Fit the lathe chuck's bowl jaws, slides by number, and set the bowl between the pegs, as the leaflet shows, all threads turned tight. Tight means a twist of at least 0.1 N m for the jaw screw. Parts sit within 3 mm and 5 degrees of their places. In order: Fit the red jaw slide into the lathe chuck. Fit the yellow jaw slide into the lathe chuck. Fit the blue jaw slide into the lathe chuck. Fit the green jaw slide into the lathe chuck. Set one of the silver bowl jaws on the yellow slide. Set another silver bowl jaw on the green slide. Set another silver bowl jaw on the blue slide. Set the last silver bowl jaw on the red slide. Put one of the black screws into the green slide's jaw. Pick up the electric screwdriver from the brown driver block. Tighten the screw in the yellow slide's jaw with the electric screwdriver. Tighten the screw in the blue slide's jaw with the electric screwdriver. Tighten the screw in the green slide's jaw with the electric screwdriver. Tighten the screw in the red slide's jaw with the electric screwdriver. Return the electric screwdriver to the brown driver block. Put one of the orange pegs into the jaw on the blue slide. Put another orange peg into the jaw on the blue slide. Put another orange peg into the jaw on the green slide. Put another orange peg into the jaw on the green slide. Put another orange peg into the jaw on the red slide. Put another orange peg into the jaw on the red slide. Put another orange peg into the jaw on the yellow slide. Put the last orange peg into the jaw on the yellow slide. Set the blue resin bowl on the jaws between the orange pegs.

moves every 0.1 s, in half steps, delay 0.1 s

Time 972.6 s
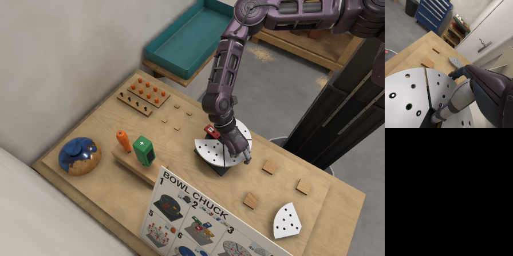C559 R539688343502600500570499429081t513490603i520589604m506589605r492533552l482533548e542611410

R502480498l500499502
R505462491t500499500m500501500r500500501
R511456463500496500500
R517460434500494500500
R527476403500492500500e495494415
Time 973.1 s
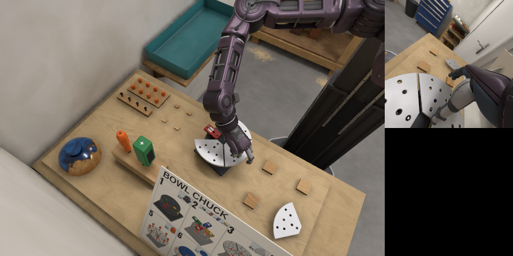C559 R540681339502600500571499429081t513489603i520589604m506590605r492534555l482533550e542609410

R537492388500490500500
R550508383500490502500
R559518391498490502500
R570524400498490502500
R580528412498490500500e528520411
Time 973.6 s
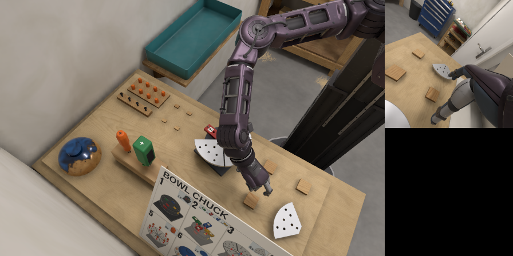C559 R548681315501600500576499435081t513489603i520589604m506590605r492534556l482533550e543611387

R589532419498490500500
R596536428498490500500
R597542438498490500500
R593542450498490500500e538528438
R573538465
